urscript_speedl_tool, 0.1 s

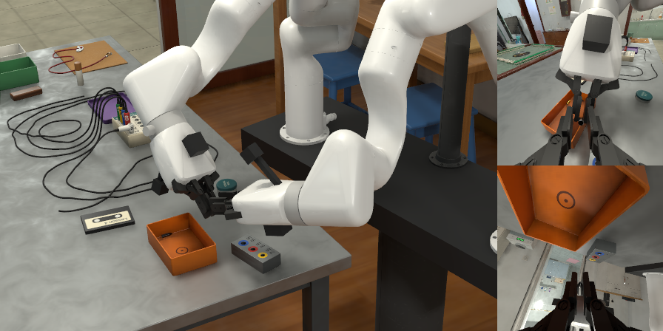R -110 794 1295, 45 69 -57, 64 20 74, 7. L -73 778 1266, -81 28 51, 55 8 83, 20. Camera 1699, -2 49 87, 100 4 0

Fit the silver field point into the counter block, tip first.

speedl(in_tool([0.000, 0.000, 0.000, 0.00, 0.00, 0.00]), a=5) # right
rq_move(255) # right
speedl(in_tool([0.003, 0.006, 0.005, 0.00, 0.00, 0.00]), a=5) # left
rq_move(254) # left
